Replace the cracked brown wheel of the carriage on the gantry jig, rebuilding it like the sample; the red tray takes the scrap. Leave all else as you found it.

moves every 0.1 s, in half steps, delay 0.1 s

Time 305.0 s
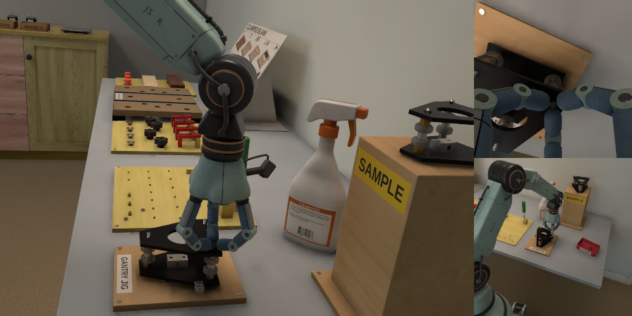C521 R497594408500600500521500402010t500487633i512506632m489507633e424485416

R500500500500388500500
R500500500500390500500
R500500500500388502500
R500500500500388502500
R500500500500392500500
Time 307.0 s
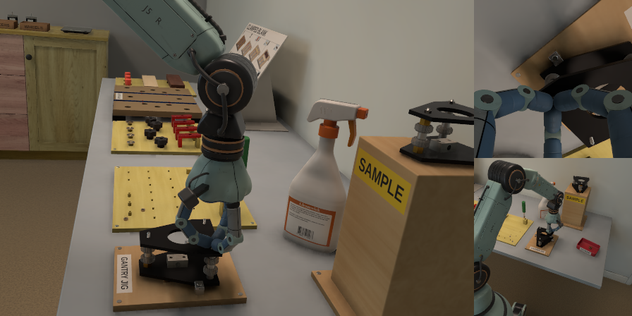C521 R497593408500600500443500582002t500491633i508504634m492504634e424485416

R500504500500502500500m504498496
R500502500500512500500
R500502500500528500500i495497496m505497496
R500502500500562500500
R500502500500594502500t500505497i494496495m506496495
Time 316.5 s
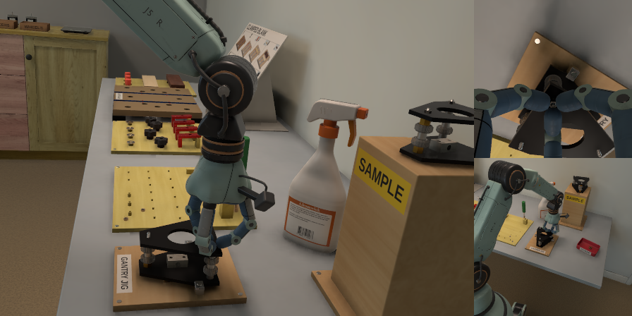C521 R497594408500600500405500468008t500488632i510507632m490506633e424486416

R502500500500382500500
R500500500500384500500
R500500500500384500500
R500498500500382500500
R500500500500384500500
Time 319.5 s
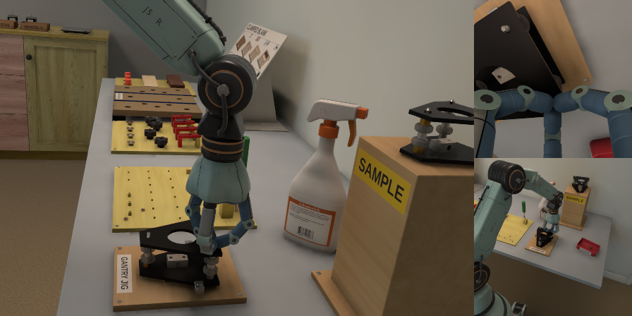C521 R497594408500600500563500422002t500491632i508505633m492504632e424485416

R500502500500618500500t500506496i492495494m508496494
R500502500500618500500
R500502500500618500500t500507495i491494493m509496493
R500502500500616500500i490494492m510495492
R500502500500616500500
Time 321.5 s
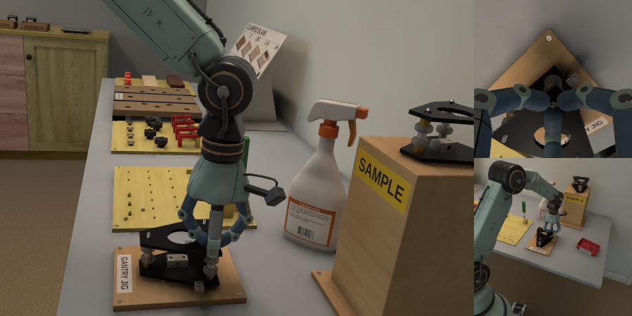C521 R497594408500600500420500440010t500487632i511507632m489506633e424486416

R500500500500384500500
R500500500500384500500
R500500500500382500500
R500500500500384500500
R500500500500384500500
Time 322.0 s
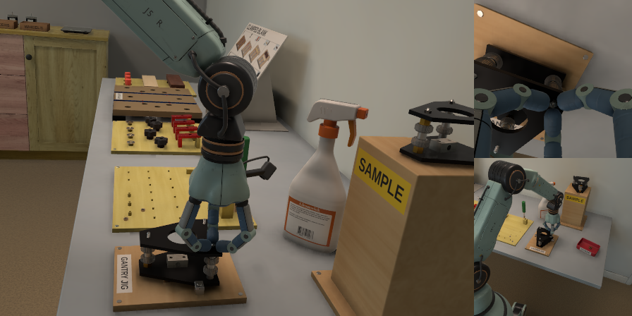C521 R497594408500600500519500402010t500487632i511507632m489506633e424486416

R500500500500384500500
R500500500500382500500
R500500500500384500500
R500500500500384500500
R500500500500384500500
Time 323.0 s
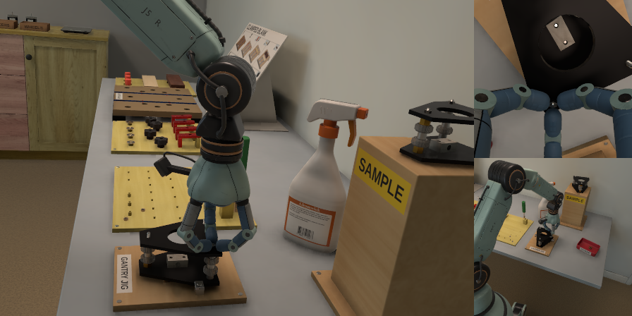C521 R497594408501600500568499574010t500487632i511507632m489506633e424485416

R502500500500460500500m504498500
R500500500500494500500t500499500m504497500
R500500500500524500500t500501499i498499498m502499498
R500500500500564502500t500504498i495497496m505497496
R500502500500598502500t500504498m504498496
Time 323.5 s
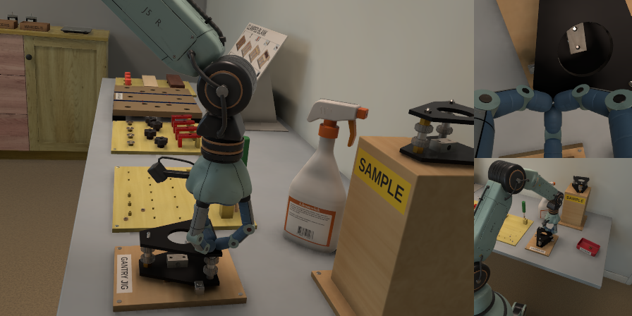C521 R497594408500600500558499582003t500490632i509505633m493504633e424485416

R500502500498612500500
R500502500498616500500t500504497i495497496m505497496
R500502500500618500500t500505497i494496496
R500502500500618500500m507496495
R500502500500616500500t500506496i493495495m507496494
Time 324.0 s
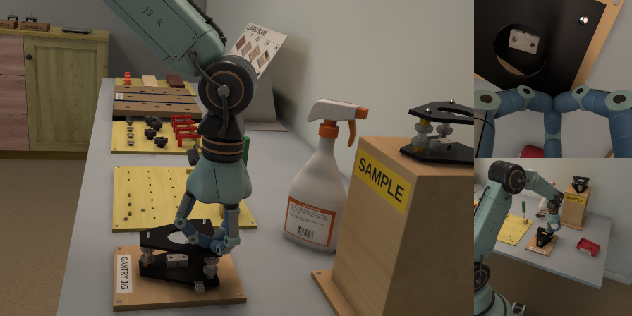C521 R497594408500600500599500488002t500491632i508505632m492504632e424486416

R500502500500616500500m508496494
R500502500500618500500t500507496i492494494m509495493
R500502500500618500500
R500502500500616500500t500508495i491493493m510495492
R500502500500618500500
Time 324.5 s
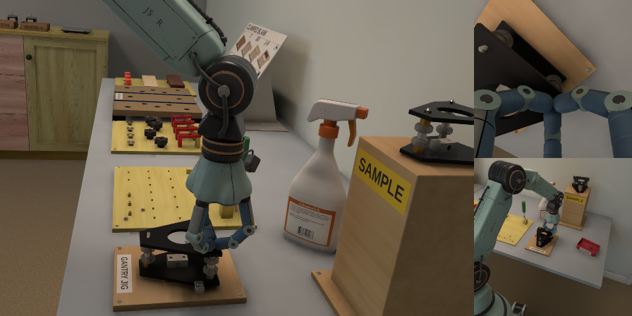C521 R497594408500600500534500406002t500491632i508505632m492504632e424486416

R500502500498616500500
R500502500498618500500
R502502500500616500500
R502502500500616500500
R500502500500616500500
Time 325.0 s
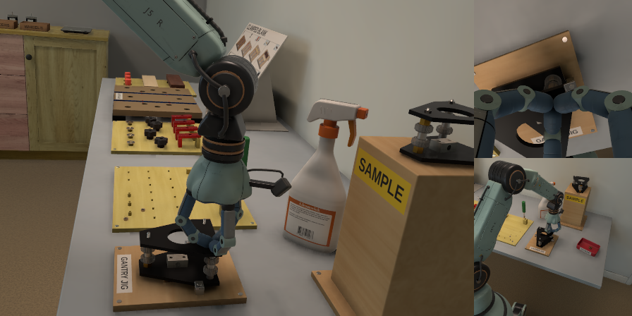C521 R497594408500600500431500427002t500491632i507505632m492504632e424486416

R500502500500612500500t500506496i494494495m509496494
R500502500500580500500t500502499i498498498m503498498
R500502500500540500500t500499500i501501500m499500500
R500502500500506500500t500496500i503502500m497502500
R500502500500478500500
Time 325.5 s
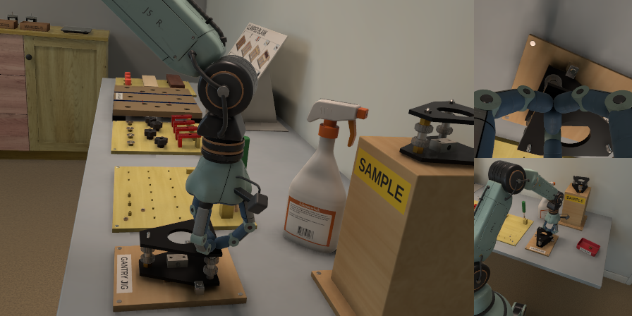C521 R497594408500600500400500490003t500491632i508506632m492504632e424486416

R502502500500440500500
R502500500500406500500m498501500
R500500500500392500500i501500500
R500500500500388500500
R500498500500390500500
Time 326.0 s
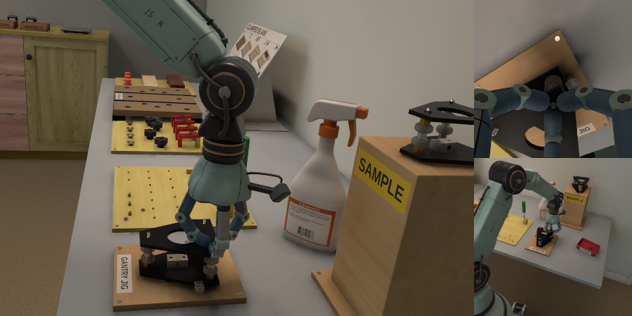C521 R497594408500600500433500426010t500487632i511507632m489506632e424486416

R500500500500390500500
R500500500500390500500
R500500500500392500500
R500500500500390500500
R500500500502388500500
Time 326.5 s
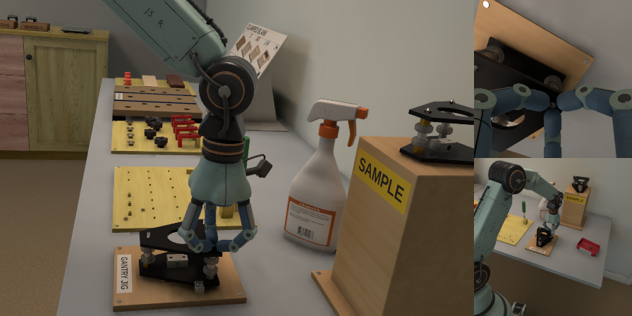C521 R497594408500600499530499405010t500487632i511507632m488506632e424486416

R500500500502388500500
R500500500500390500500
R500500500500390500500
R500500500500390500500
R500500500500390500500
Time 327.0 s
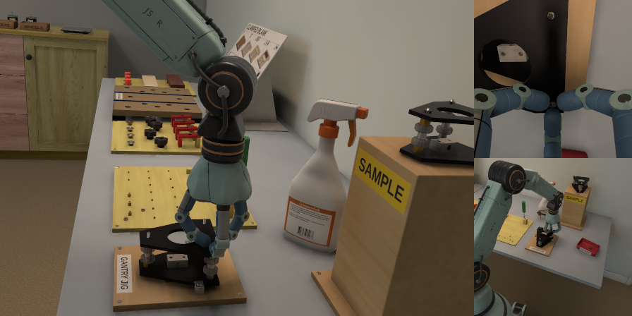C521 R497594408500600500598500479010t500487632i511507632m488506632e424486416

R500500500500390500500
R500500500500390500500
R500500500500388500500
R500500500500388500500
R500500500500390500500
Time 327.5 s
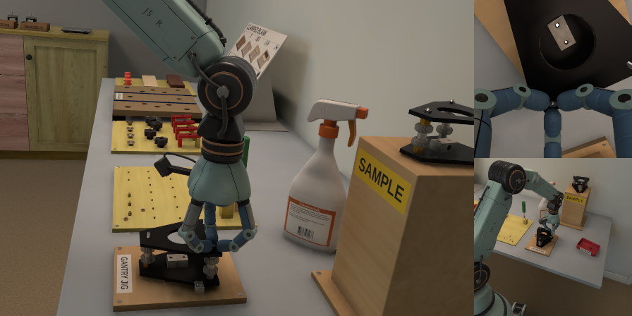C521 R497594408500600500567500575010t500487632i511507632m488506632e424486416

R500500500500390500500
R500500500500390500500
R500500500500390500500
R500500500500396500500t500505500i496497500m504498500
R500500500500426500500
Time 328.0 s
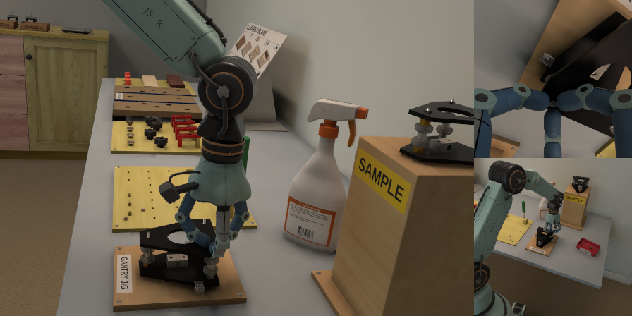C521 R497594408500600500470500595010t500487632i511507632m488506632e424486416

R500500500500458500500i496497500m504498500
R500500500500482500500t500499500i500499500m504498500
Rt500501499i498498498m502499499
Rt500504497i495497496m505498496
Rm504498496
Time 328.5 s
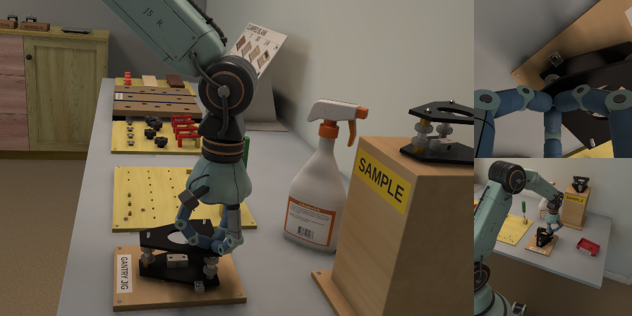C521 R497594408500600500444500583003t500490632i509505633m492504633e424486416

R500502498500502500500
R500502500500512500500t500503498
R500500500500522500500
R500500500500526500500t500503498i495496496m505497497
R500502500500526500500t500504498i494496496m505497496
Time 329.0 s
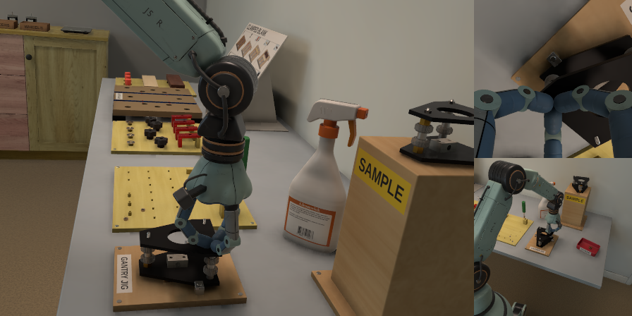C521 R497594408500600500453500588002t500491632i508505632m492504632e424486416

R500502500500526500500t500505497i493495495m506496495
R500502500500526500500m507496495
R500502500500526500500t500506496i492495494
R500502500500526500500i491494493m508495494
R500502500500526500500t500507496m509495494
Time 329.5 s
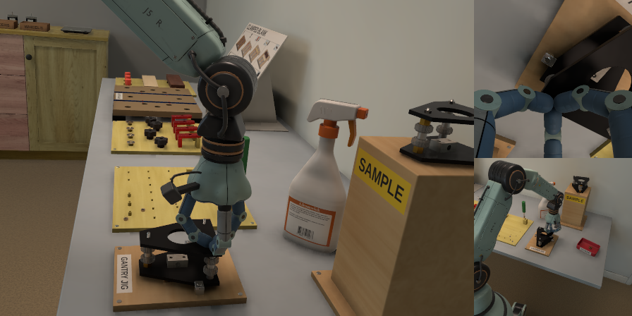C521 R497594408500600500476500597002t500491632i508505632m492504632e424486416

R500502500500526500500t500507495i490493492m510495493
R500502500500526500500i489493491m510494492
R500502500500526500500t500508494m511494491
R500502500500526500500t500509494i488492490
R500502500500526500500t500509493i487492489m512493490
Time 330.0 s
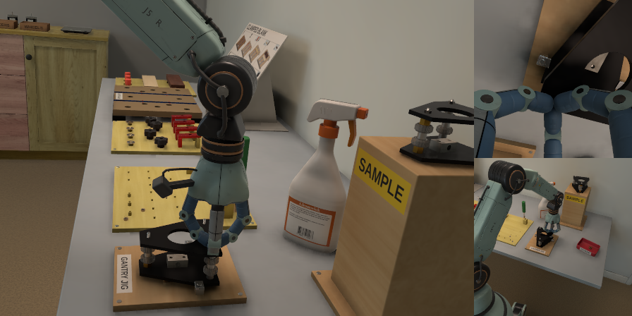C521 R497594408500600500501500600002t500491632i508505632m492504632e424485416

R500502500500526500500
R500502500500526500500t500510493i486491488m513492489
R500502500500526500500
R500502500500526500500t500511492i485491487m515492488
R500502500500526500500t500512491i484490486m515492487
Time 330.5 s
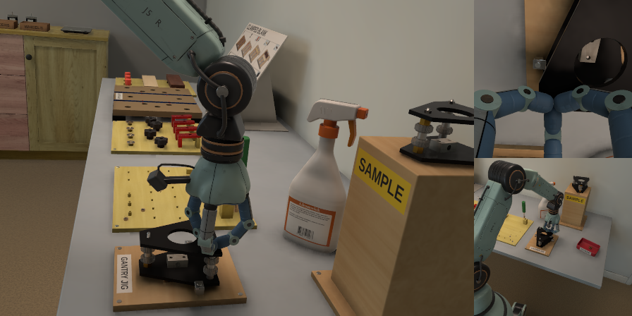C521 R497594408501600500525500597002t500491632i508505632m492504632e424485416

R500502500500526500500i484490485m516491486
R500502500500526500500
R500502500500526500500t500513490i482489484m517490485
R500502500500526500500
R500502500500528500500t500514489i481489483m518490484
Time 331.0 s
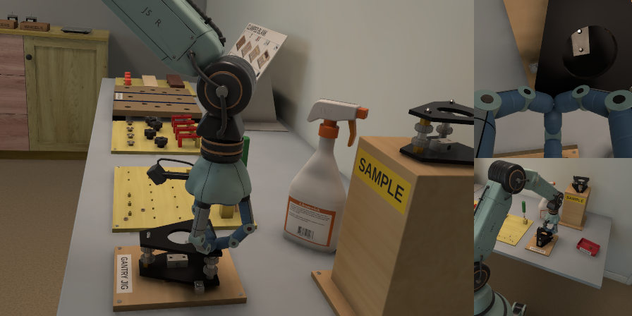C521 R497594408501600500549500587002t500492632i508505632m492504632e424485416

R500502500500536500500t500515488i481488481m519490482
R500502500500546500500
R500502500500550502500t500515487i480488480m520489481
R500502500500550502500t500516487i479487479
R500502500500550500500t500516486i479487478m521488479
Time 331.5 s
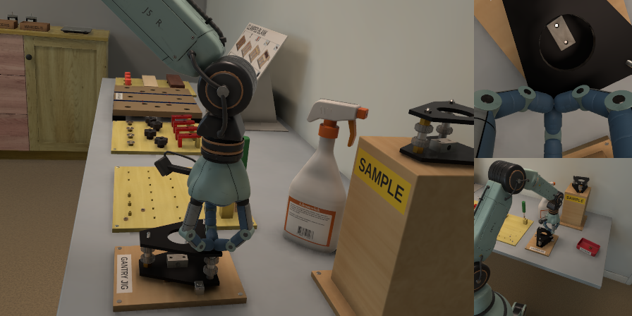C521 R497594408500600500579500562002t500492632i508505633m492505632e424485416

R500502500500552500500t500517486i478487478
R502502500500552500500t500517485i478486476m522488478
R502502500500550500500i477486476
R502502500500550500500t500518484i477486475m523487477
R502502500500550500500
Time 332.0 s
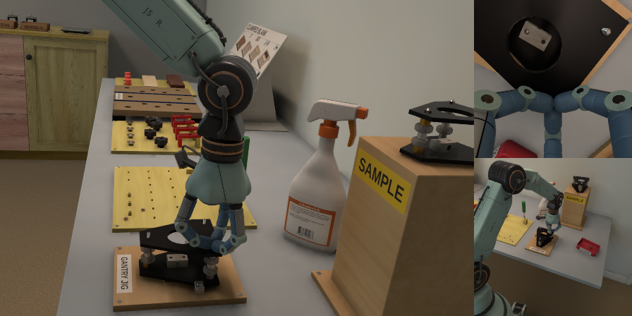C521 R497594408500600500598500518002t500492632i508505633m492504632e424486416

R502502500500550500500t500519483i476485473m524487475
R502502500500550500500
R502502500500550500500t500520482i475485472m525486474
R502502500500550500500
R502502500500550500500
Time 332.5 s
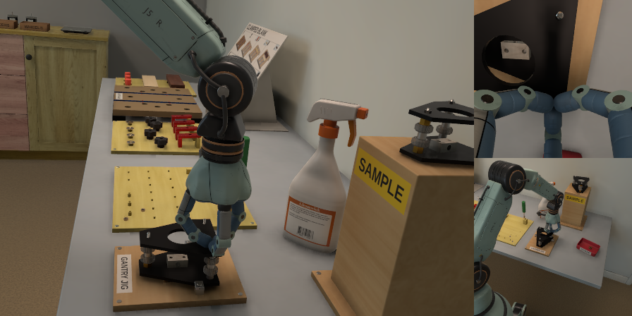C521 R497594408500600500596500471002t500492632i508505633m492504632e424486416

R502502500500550500500
R502502500500550500500
R502502500498548500500
R502502500498536500500
R500500500502486500500
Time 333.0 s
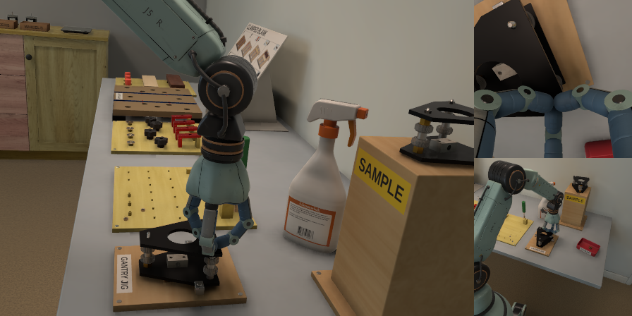C521 R497594408500600499573500432002t500491632i509505633m493505633e424486416

hold
R500502500500492500500
hold
hold
R502502500500510500500
